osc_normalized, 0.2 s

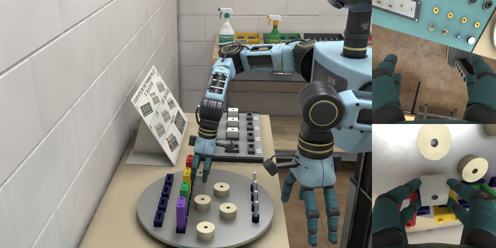R 446 -146 91, 17 5 -98, 34 93 11, 39, tips 19 -27 131, 19 28 131, -19 28 131, -19 -27 131. L 359 443 338, 0 0 -100, 0 -100 0, 112, tips 19 66 131, 19 -66 131, -19 -66 131, -19 66 131. Base. Camera 688 1088 843, -14 -90 -42, -99 16 -2

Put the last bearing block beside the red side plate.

[-0.004, -0.011, 0.308, 0.000, 0.000, 0.000, 0.57, 0.000, 0.000, 0.000, 0.000, 0.000, 0.000, 0.000, 0.000, 0.000, 0.000, 0.000, 0.000, 0.000, 0.000, 0.000, 0.000, 0.000, 0.000, -1.00, 0.000, 0.000, 0.000, 0.000, 0.000, 0.000, 0.000, 0.000, 0.000, 0.000, 0.000, 0.000, 0.000, 0.000, 0.000]
